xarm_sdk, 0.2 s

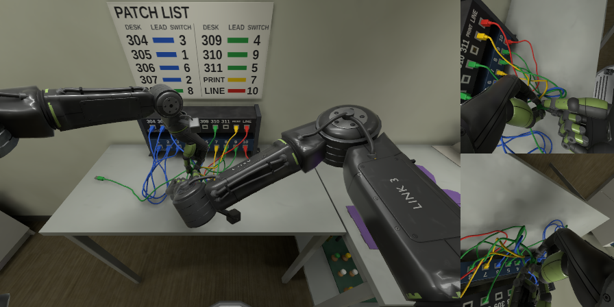R 457 117 945, 99 3 -16, -15 57 -81, 1, tips 15 36 124, 17 59 125, 7 44 65, -10 41 58, -22 41 52. L 478 122 953, -35 25 -90, -61 67 42, 0, tips 15 -37 124, 16 -59 125, 7 -45 63, -10 -43 56, -22 -42 51. Base. Head 0 42. Camera 107 2 1350, 75 0 -67, 0 -100 0
right.set_servo_cartesian([456.9, 116.5, 945.3, -101.3, 34.3, -94.8])
right.set_gripper_position(6)
right.move_thumb(15.0, 35.7, 123.8)
right.move_index(16.7, 59.2, 124.9)
right.move_middle(6.6, 43.6, 64.7)
right.move_ring(-9.6, 40.9, 57.6)
right.move_little(-21.6, 40.7, 52.1)
left.set_servo_cartesian([477.7, 122.0, 953.4, 155.1, -4.4, -135.4])
left.set_gripper_position(0)
left.move_thumb(15.0, -37.2, 124.3)
left.move_index(15.7, -58.5, 125.1)
left.move_middle(6.9, -44.9, 63.0)
left.move_ring(-10.0, -43.3, 55.6)
left.move_little(-22.0, -42.0, 50.5)
base.move(0.0, 0.0, 0.0)
head.move(0.0, 41.6)

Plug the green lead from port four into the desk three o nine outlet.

right.set_servo_cartesian([456.9, 116.4, 945.1, -101.3, 34.2, -94.8])
right.set_gripper_position(0)
right.move_thumb(16.8, 52.7, 117.4)
right.move_index(18.7, 44.1, 119.2)
right.move_middle(6.5, 43.5, 63.9)
right.move_ring(-9.7, 41.0, 57.6)
right.move_little(-21.3, 40.9, 51.4)
left.set_servo_cartesian([477.8, 122.0, 954.1, 155.0, -4.5, -135.4])
left.move_thumb(16.0, -41.7, 122.8)
left.move_index(16.7, -53.5, 123.5)
left.move_middle(6.8, -45.0, 63.0)
left.move_ring(-10.1, -43.5, 55.6)
left.move_little(-21.6, -42.0, 50.4)
